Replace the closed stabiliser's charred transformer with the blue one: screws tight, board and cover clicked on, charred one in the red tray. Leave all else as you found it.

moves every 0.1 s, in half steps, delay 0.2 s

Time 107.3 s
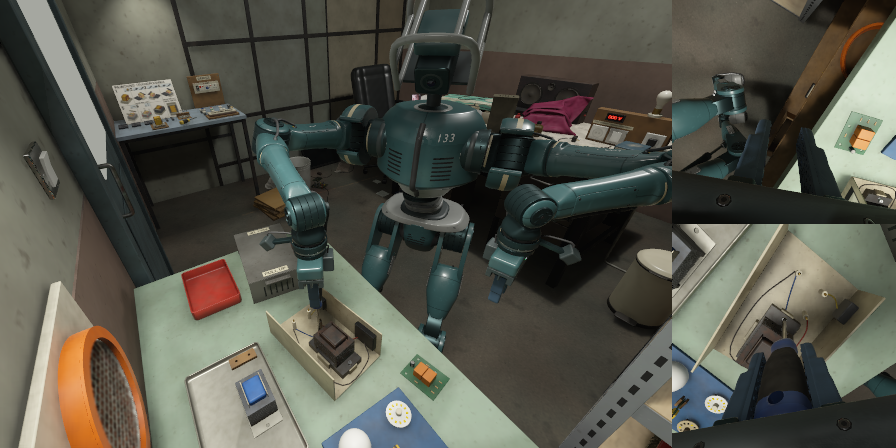C534 R482629369500600500474500596032e455564439 L578626367500600500432500426025e652563377

R501506498499382502500e500506500
R500506500498380499500
R500504500498390499500
R500498500500430500500
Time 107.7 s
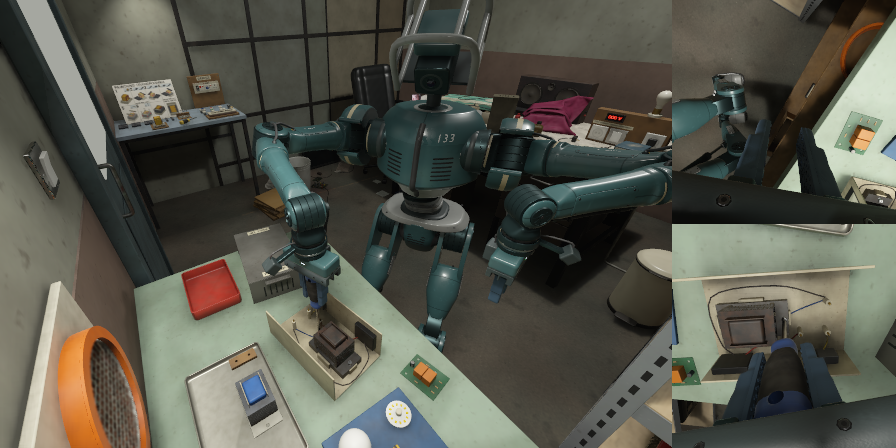C534 R482629369500600500409500541032e455566439 L578626367500600500432500426025e652563377

R500490500500480500500
R500490500500544500500
R499494502500592500500
R498498501502614501500
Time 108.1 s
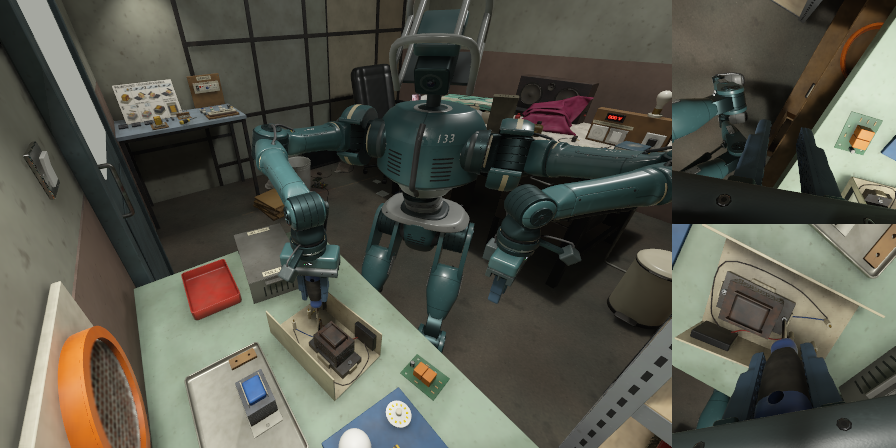C534 R482628369500600500403500526032e455566439 L578626367500600501432500426025e652563377

R498498499502616499500e504484501
R500500500501618498500
R500500500500616500500
R499500502500618500500
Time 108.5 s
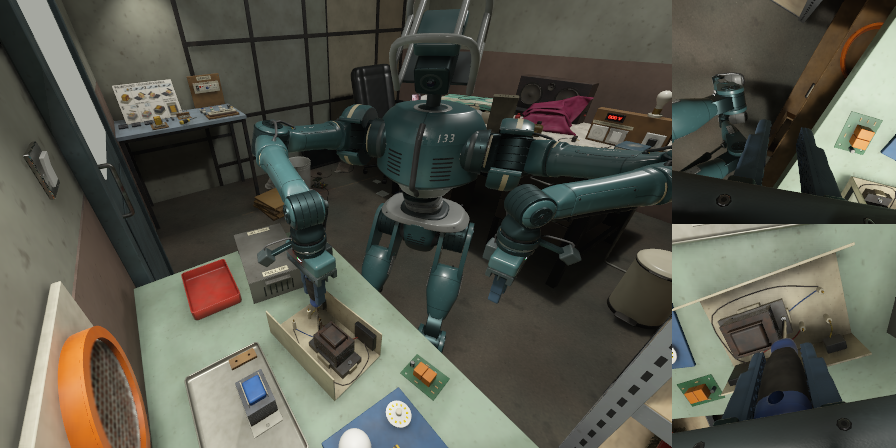C534 R482628369500600500456500590032e455563439 L578626367500600500432500426025e652563377

R500498500500618500500
R499498502501618498500e504484499
R501500502502618499500
R502500501502616501500
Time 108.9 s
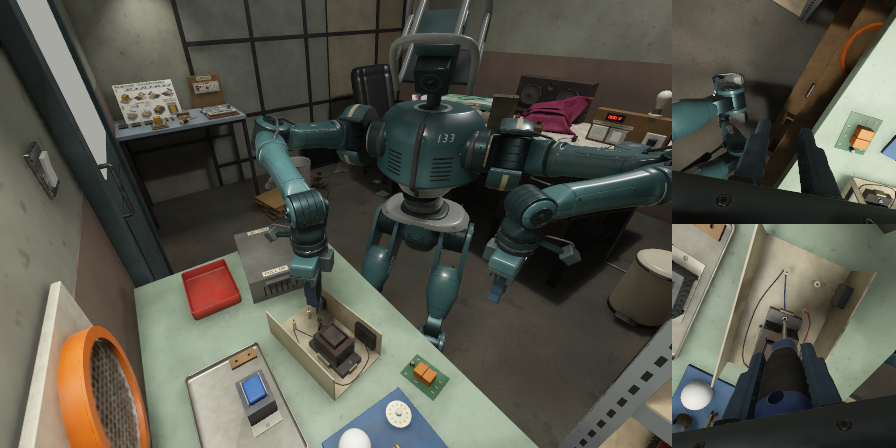C534 R481628369500600500542500591032e456561439 L578626367500600501432500426025e652563377

R502500501502616501500
R502500501500618500500
R500500500500618500500e508480500
R500498500500618500500
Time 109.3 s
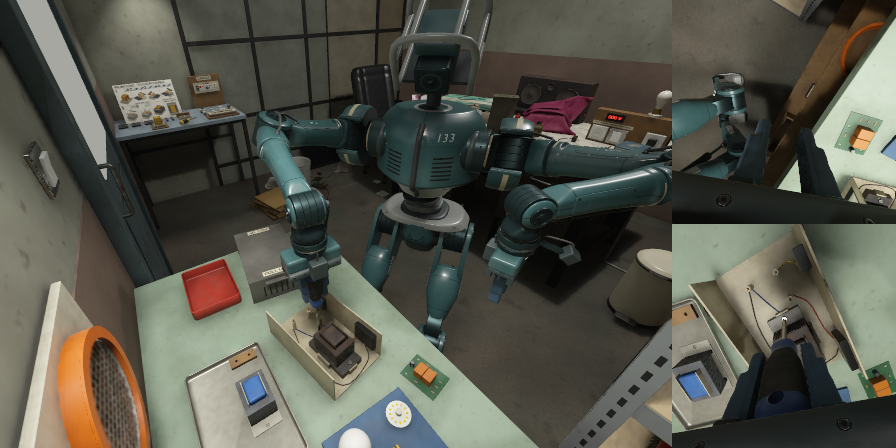C534 R482628370500600500596500527032e457558439 L578626367500600501432500426025e652563377

R502498501500618500500
R502500501501616498500
R502500501502616499500
R501498498502616501500e516480496
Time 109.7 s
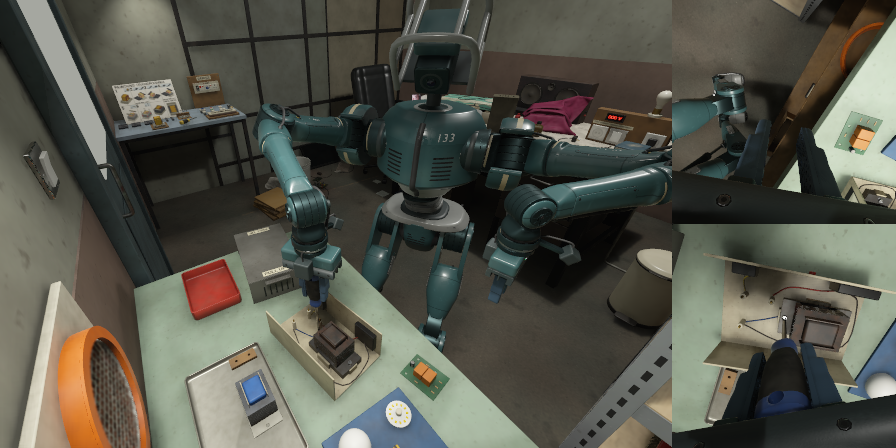C534 R482628370500600500582500442032e459554439 L578626367500600501432500426025e652563377

R501500498500616500500
R501500498500616500500
R500502500501608498500
R500508500500570500500
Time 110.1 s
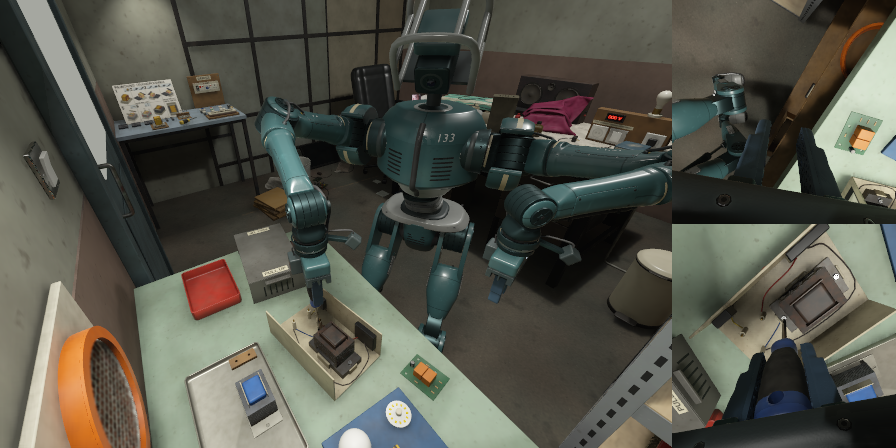C534 R482628369500600500509500400032e462551438 L578626367500600500432500426025e652563377

R502512501500518500500
R500510500500456500500e488524499
R498506499500408500500
R498506501500384500500
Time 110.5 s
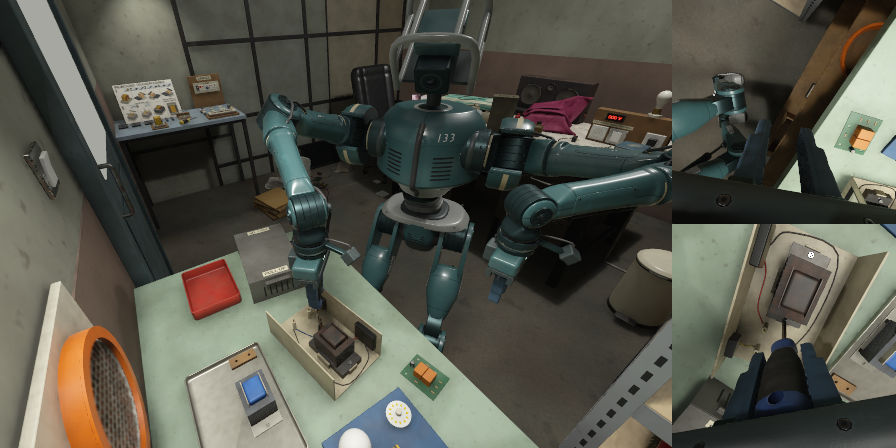C534 R482629369500600500492500400032e462551438 L578626367500600500432500426025e652563377

R498506501498382499500
R498506501498380499500
R498506501499382502500
R498506501499382502500
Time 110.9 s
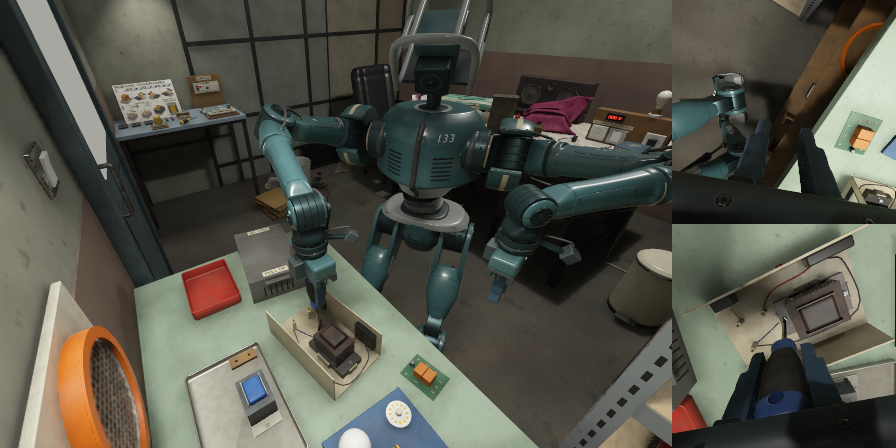C534 R482629370500600500570500429032e458556439 L578626367500600500432500426025e652563377

R498506501500380500500e491516502
R496506499500382500500
R498506499498380499500
R498506499498382499500
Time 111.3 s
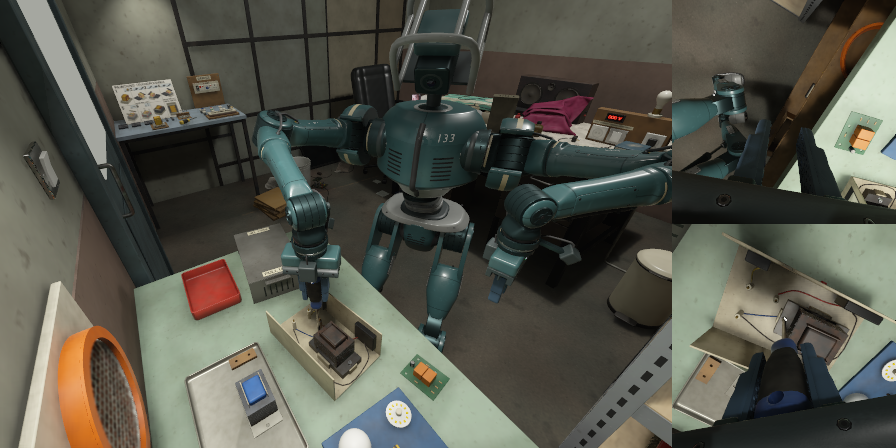C534 R482629370500600500600500508032e457559439 L578626367500600500432500426025e652563377

R498506499498380501500e493512504
R498506499498380501500
R498506499500380500500
R499506498500380500500
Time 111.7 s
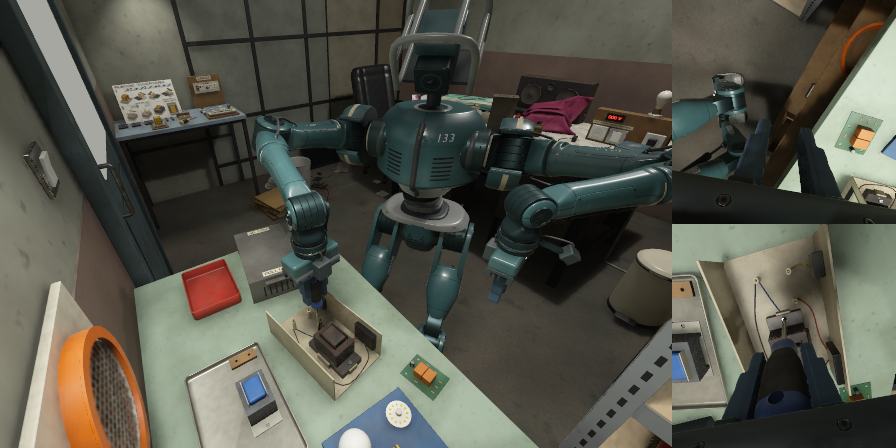C534 R482629370500600500558501582032e455562439 L578626367500600500432500426025e652563377

R498506499500380500500e498510499
R498506499498382499500
R498506499498382501500
R501506498499380502500
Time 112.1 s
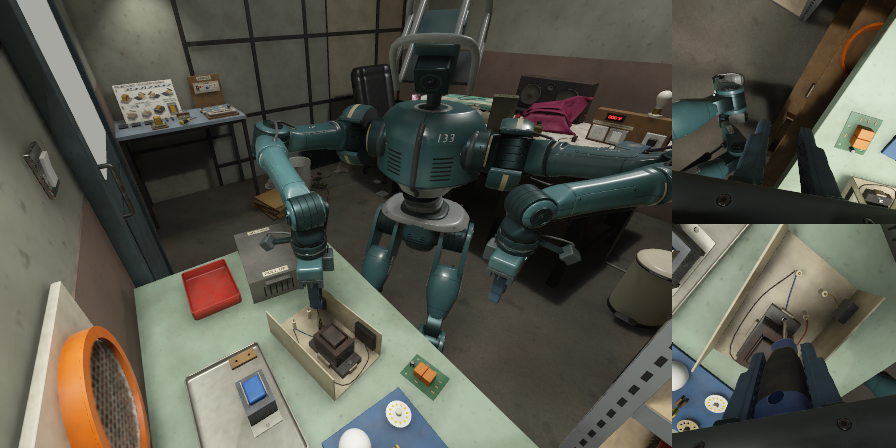C534 R482629369500600500474500597032e455565439 L578626367500600500432500426025e652563377

R501506498499380502500
R500506500500382500500
R498506499500390500500e497506503
R498506499500430500500
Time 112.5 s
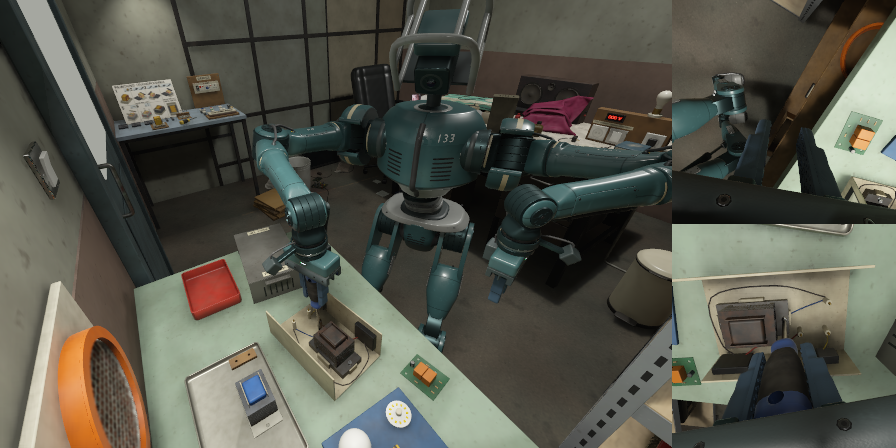C534 R482629369500600500409500541032e455567439 L578626367500600500432500426025e652563377

hold
hold
hold
R498494501
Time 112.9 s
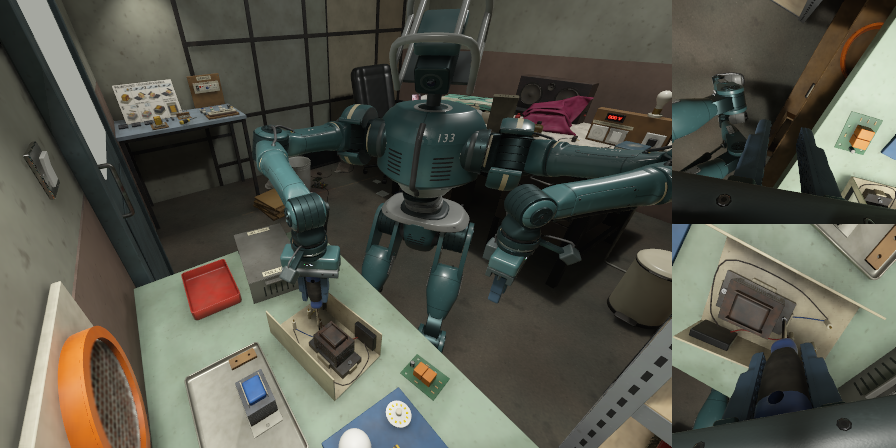C534 R482629369500600500401500512032e455567438 L578626367500600500432500426025e652563377

R498476501
R500432500
R499396502
R498388516
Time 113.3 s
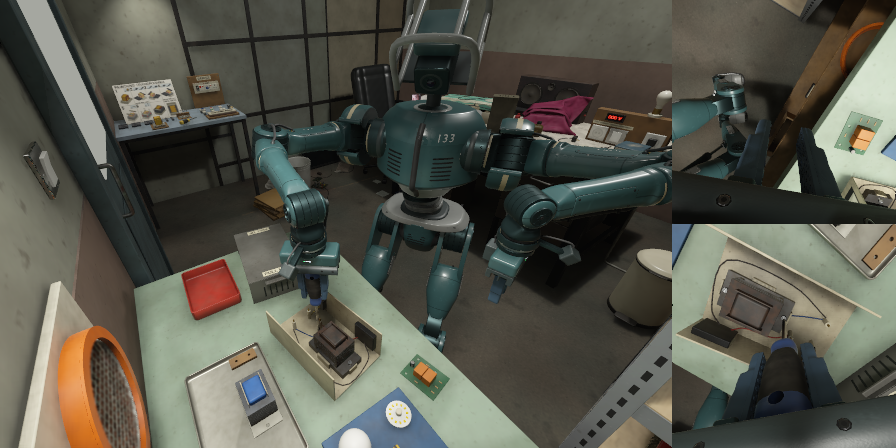C534 R482623369500600500401500512032e455564439 L578626367500600501432500426025e652563377

R490402537500498500500 L498500499
R479438573 L488502499
R470466606e439480590 L472504495500502500500
R466482621e438488604 L438508486500506500500
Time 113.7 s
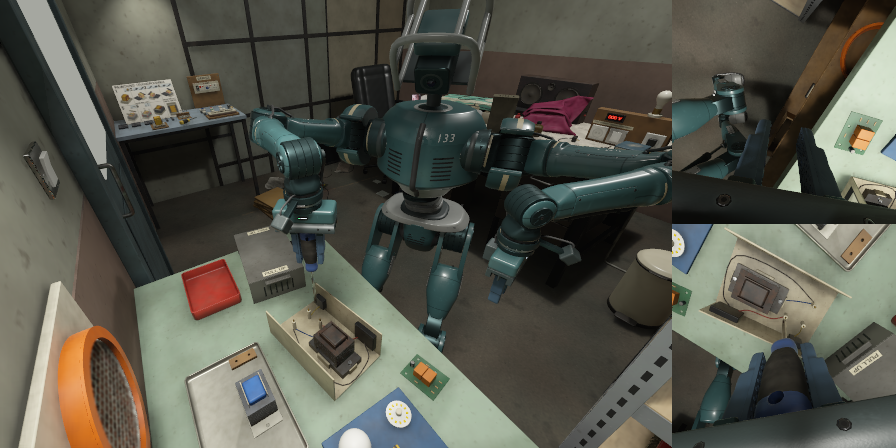C534 R480602377500600500401500511032e451556447 L577626366500600501432500426025e651563376

R465484625 L404512479500508500497
R466486623 L386516477500508500500
R467486619 L383516474498508499500
R472488606 L383516474498508501500
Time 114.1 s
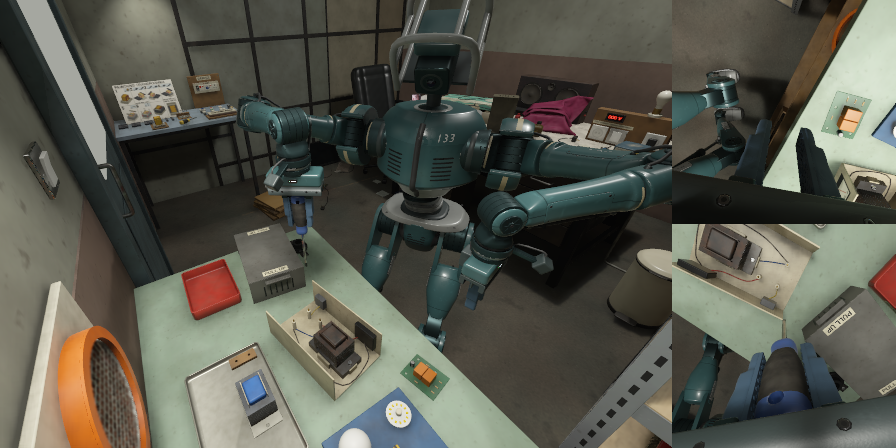C534 R472598403500600499401500511032e439555470 L559628363500600501429501430022e633560368

R477490587 L385516474499508502500
R484494560502500501500 L387516475499508502500
R490496537 L385514474498508501500
R496498515 L385514472498508501497
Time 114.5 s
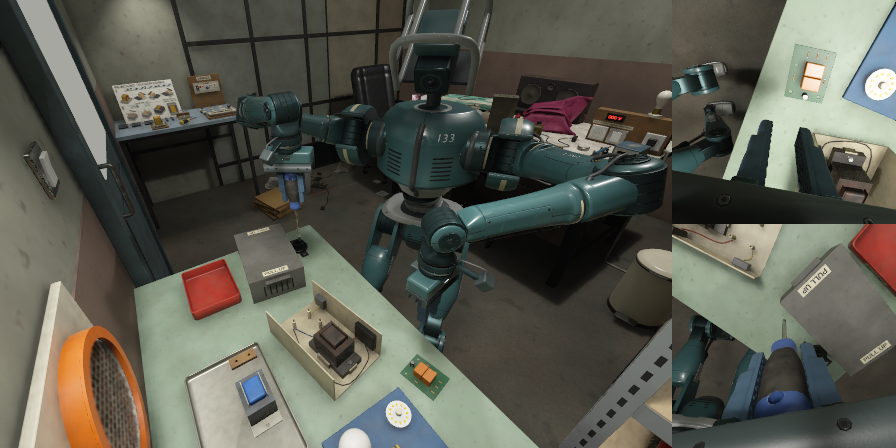C534 R468596423500600500401500511032e434559488 L533632357500600501425501434022e607563364

R499500504 L387516473499508502500
L391520474500508500500
L401526476498506499500
L438540486498504501500
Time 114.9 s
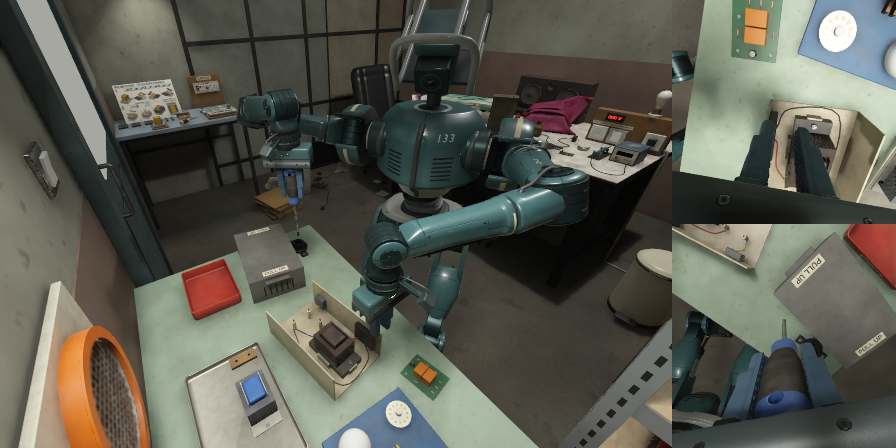C534 R467596425500600500401500511032e434559489 L509635352500600501421501439019e581569369

L471552492
L493544494
L499530498
L501514498
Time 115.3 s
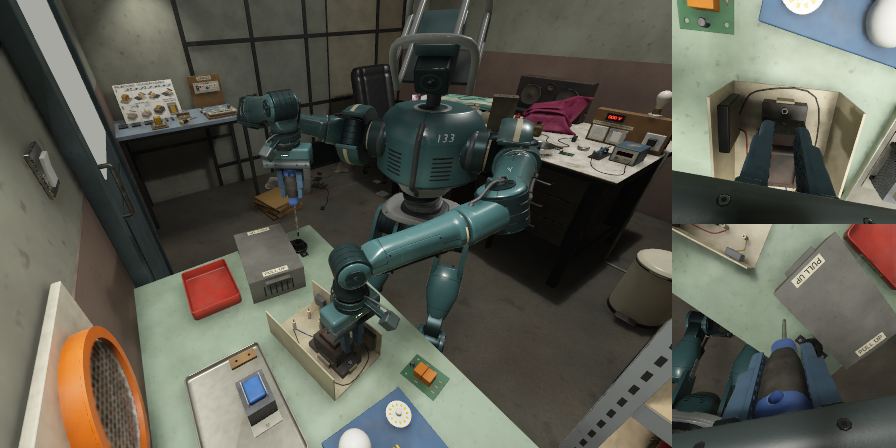C534 R467596425500600500401500511032e434559489 L500644350500600501420500440019e570577373

L502504499
hold
hold
L500500500
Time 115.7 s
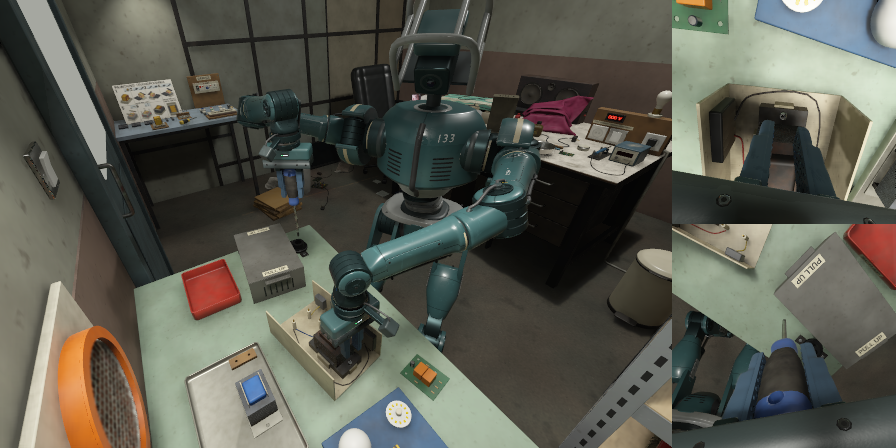C534 R467596425500600500401500511032e434559489 L500646350500600500420500440019e571578373

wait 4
L499516502
L499536504
L499552504
L500556500
L500546500
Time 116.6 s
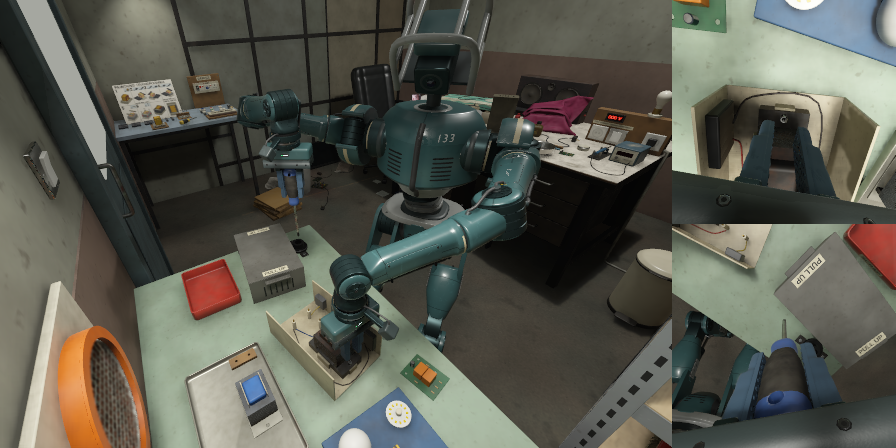C534 R467596425500600500401500511032e434559489 L500651351500600500420500440019e570581374

L500528500498500499500
hold
L500504500
hold
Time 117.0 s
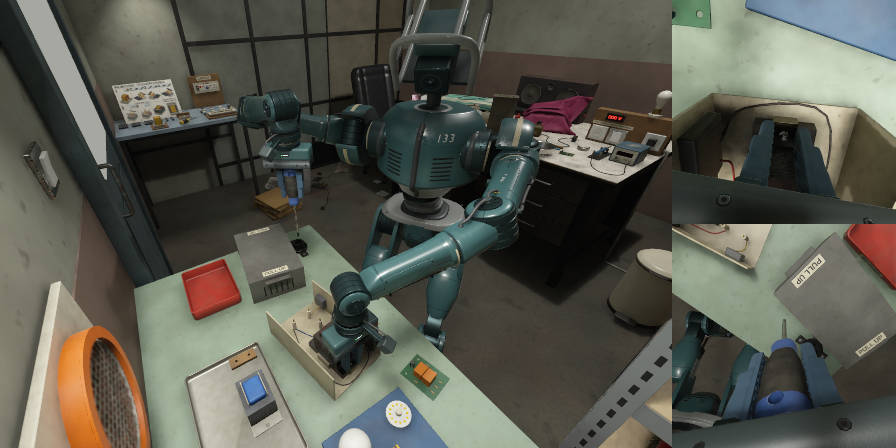C534 R467596425500600500401500511032e434559489 L500660351500600500420500440019e569585375

L500500500500500500480
hold
hold
hold
hold
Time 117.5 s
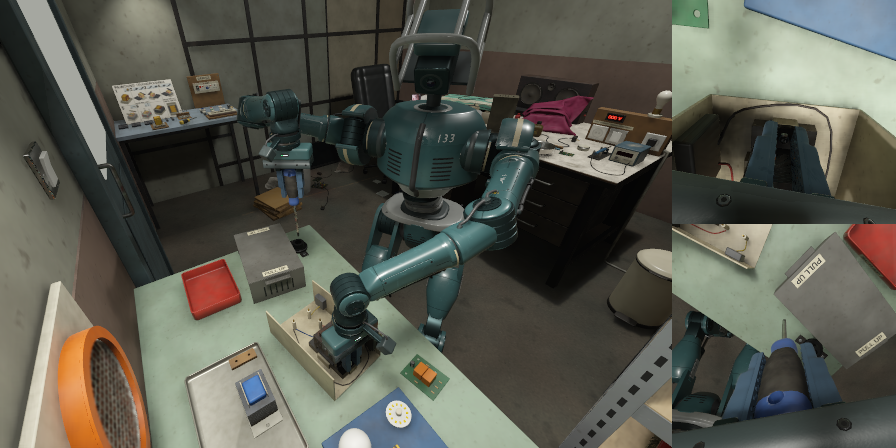C534 R467596425500600500401500511032e434559489 L500660351500600499420500440008e569585375

hold
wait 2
L500500500500492500500
L502500501500476500500
L502500501500466500500
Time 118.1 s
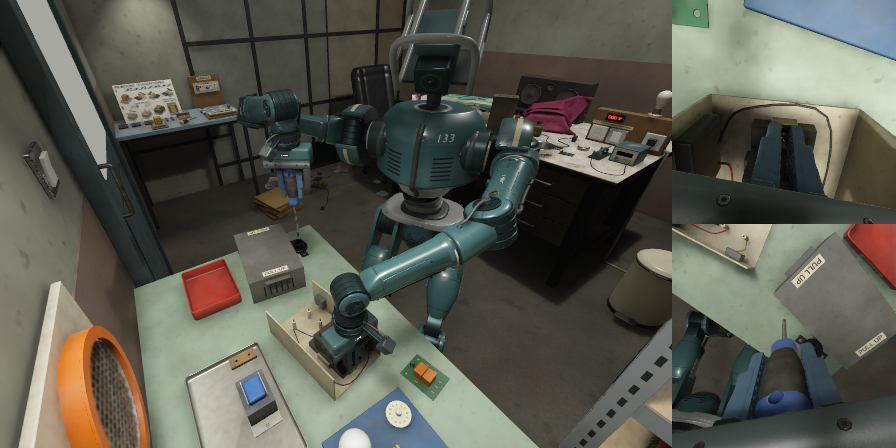C534 R467596425500600500401500511032e434559489 L500660351500600499421500438007e569585375

L501500502500464500500
L501500502501464498500
L501498502501468498500
L501496502500478500500
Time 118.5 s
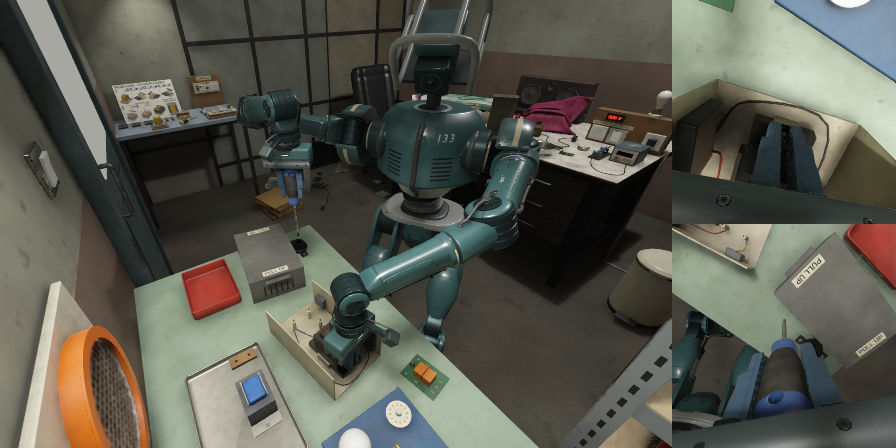C534 R467596425500600500401500511032e434559489 L500660351500600500440500420007e568585375

L499492502
L499486502
L500484500
L500486500
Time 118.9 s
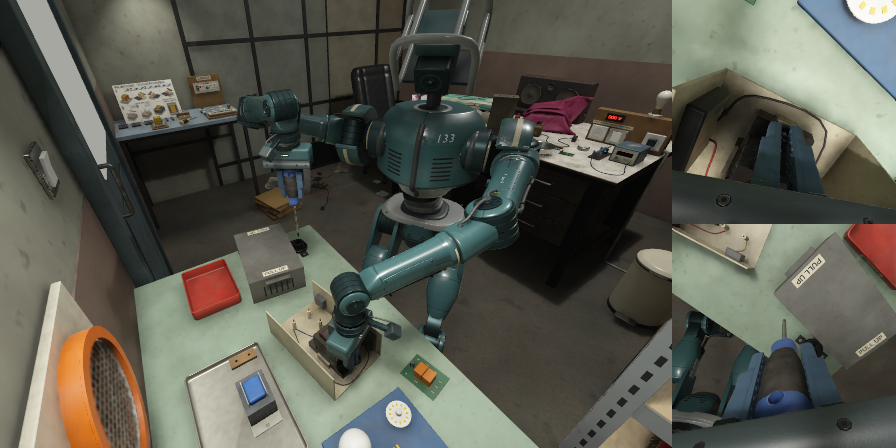C534 R467596425500600500401500511032e434559489 L500658351500600500448500415007e569584374

L500492500
hold
L500500500
hold
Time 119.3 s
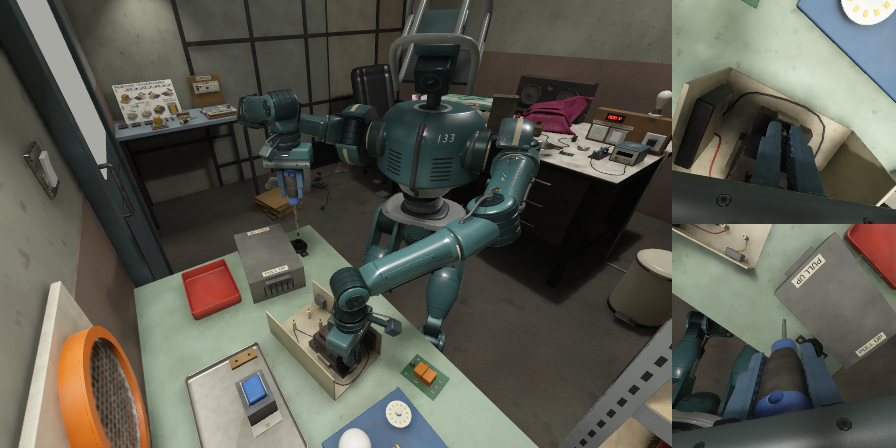C534 R467596425500600500401500511032e434559489 L500657351500600500448500415007e569583374

hold
L500486500
L500468500
Re501500498 L500440500e505458497
Re501492504 L500412500
L500416500
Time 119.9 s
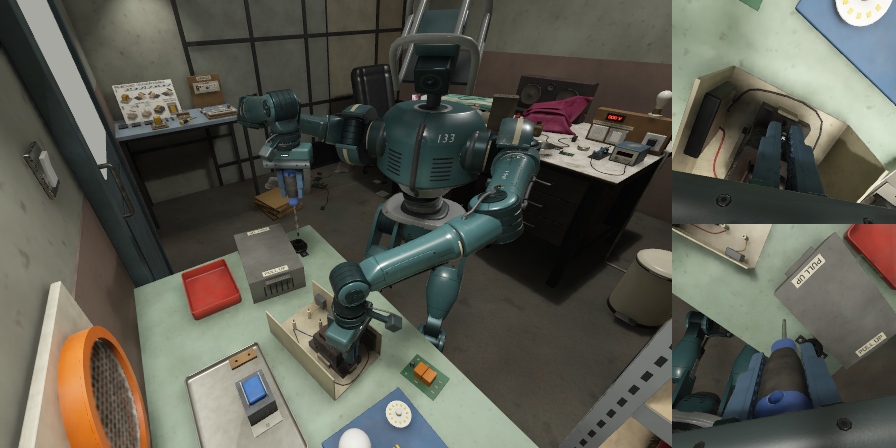C534 R467596425500600500401500511032e434559489 L500650351500600500448500415007e570578374

L500440500
L500468500
hold
hold
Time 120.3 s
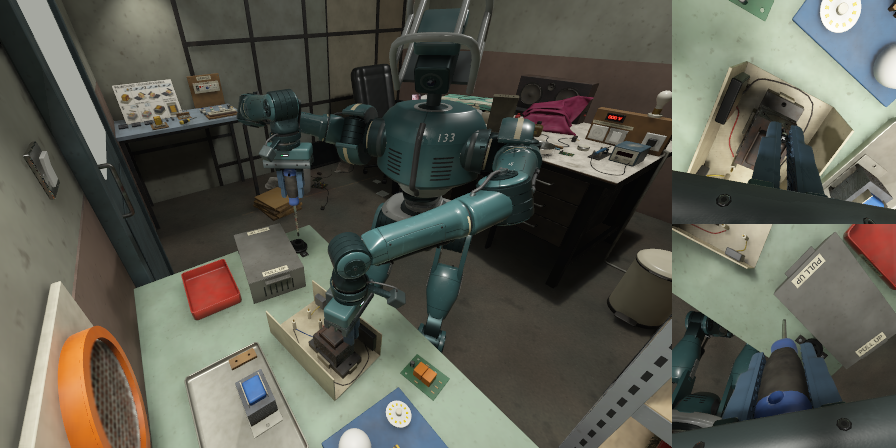C534 R467596425500600500401500511032e434558490 L500636351500600500448500415007e571570373

hold
hold
B500502495
B500504486
B500507476
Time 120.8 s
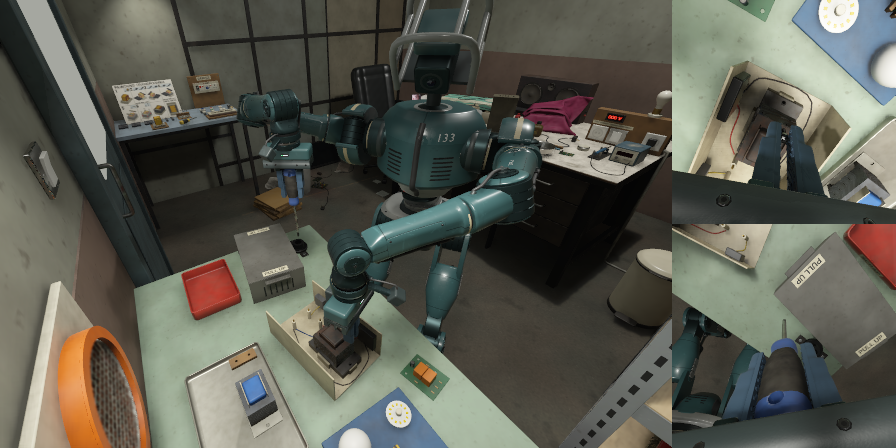C534 R467596425500600500401500512032e434558490 L499636351500600500447500415007e571570373

B501509468
B501512460
B501514452
B501516445
